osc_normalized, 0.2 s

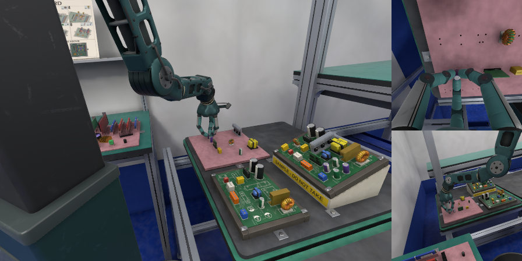R 501 -27 -16, 0 0 -100, -100 -8 0, 8, tips 0 -12 152, 11 6 152, -11 6 152. Base. Camera -208 -304 334, 83 40 -40, 41 -91 -6

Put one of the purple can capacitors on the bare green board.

[0.001, 0.000, 0.005, 0.000, 0.000, 0.000, 1.00, 0.000, 0.000, 0.000, 0.000, 0.000, 0.000, 0.000, 0.000, 0.000, 0.000, 0.000, 0.000]
